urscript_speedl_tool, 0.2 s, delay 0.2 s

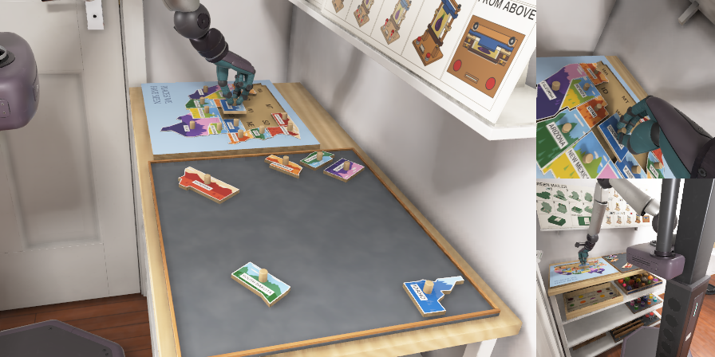R -53 459 1191, 4 100 2, 79 -5 61, 3, tips 15 37 124, 24 54 125, 6 55 126, -10 42 56, -22 42 51. Base. Camera 511, 3 49 87, 100 -6 0

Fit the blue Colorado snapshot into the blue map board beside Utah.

speedl(in_tool([0.000, 0.001, 0.005, 0.00, 0.00, 0.00]), a=5)
rq_move(255)
set_thumb([0.000, 0.000, 0.000])
set_index([0.000, 0.000, 0.000])
set_middle([0.000, 0.000, 0.000])
set_ring([0.000, 0.000, 0.000])
set_little([0.000, 0.000, 0.000])
set_base([0.000, 0.000, 0.00])
